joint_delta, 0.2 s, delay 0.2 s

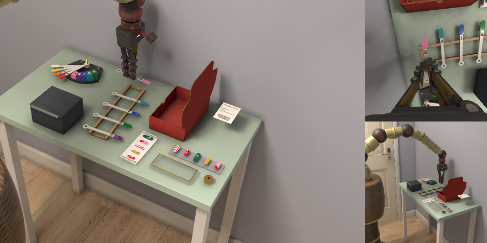R joints -4 49 22 58 0 50 -92, 782 48 78, 1 0 -100, -99 -10 -1, 8. Torso joints 260. Camera -262 -800 1043, 65 39 -66, 57 -82 8

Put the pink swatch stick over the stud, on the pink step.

R439446506539504514946492
